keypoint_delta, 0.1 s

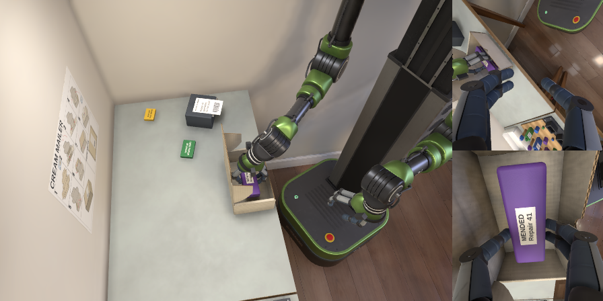R 68 1117 600, 0 100 0, 99 0 16, 51, tips 0 -34 145, 12 34 147, -12 34 147. L 332 988 427, -35 87 35, 61 50 -62, 45, tips 0 31 145, 12 -30 147, -12 -31 147. Base. Camera 1180, -1 84 54, 100 1 0

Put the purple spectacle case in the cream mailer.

R501531500513499501484500497t500510498i500491498m500491498 L500500500502503496497498502t500500500i500500500m500500500
